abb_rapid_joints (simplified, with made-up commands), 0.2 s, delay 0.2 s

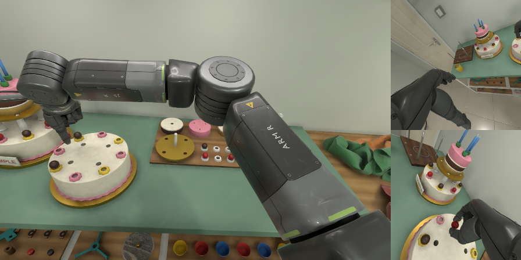R joints 114 13 -100 73 -106 70 -116, 643 -14 136, -1 0 -100, 100 1 -1, 5, tips 15 34 124, 16 65 125, 6 45 64, -10 42 57, -21 41 52. L joints 149 65 -98 94 96 -94 28, 462 373 355, 0 0 -100, -100 0 0, 96, tips 15 12 123, 21 -106 124, 4 -106 125, -13 -107 122, -28 -104 102. Torso joints 197. Base. Head -35 30. Camera 141 -50 476, 63 -50 -59, -57 -82 8
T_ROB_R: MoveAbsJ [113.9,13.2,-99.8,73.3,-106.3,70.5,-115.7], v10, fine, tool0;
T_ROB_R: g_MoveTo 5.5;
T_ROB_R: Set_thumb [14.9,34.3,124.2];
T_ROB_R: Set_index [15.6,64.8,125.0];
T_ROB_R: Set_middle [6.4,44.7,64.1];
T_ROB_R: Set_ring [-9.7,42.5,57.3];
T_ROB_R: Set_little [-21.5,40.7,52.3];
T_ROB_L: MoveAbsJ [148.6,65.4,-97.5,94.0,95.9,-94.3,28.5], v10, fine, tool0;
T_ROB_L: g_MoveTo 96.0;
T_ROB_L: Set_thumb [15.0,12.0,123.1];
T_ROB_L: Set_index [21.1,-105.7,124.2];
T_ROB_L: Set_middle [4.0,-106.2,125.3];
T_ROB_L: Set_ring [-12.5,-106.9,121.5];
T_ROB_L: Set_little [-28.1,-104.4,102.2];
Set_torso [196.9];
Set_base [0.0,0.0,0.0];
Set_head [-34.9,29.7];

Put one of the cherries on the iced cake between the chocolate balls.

T_ROB_R: MoveAbsJ [111.6,8.1,-100.2,67.8,-107.5,68.2,-116.4], v150, fine, tool0;
T_ROB_R: g_MoveTo 0.0;
T_ROB_R: Set_thumb [15.2,39.6,122.8];
T_ROB_R: Set_index [15.6,58.9,123.5];
T_ROB_R: Set_middle [6.4,44.8,64.1];
T_ROB_R: Set_ring [-9.7,42.7,57.2];
T_ROB_R: Set_little [-21.1,40.8,52.3];
T_ROB_L: MoveAbsJ [148.7,65.3,-97.5,94.1,95.9,-94.4,28.6], v20, fine, tool0;
Set_base [-0.2,-0.1,0.0];
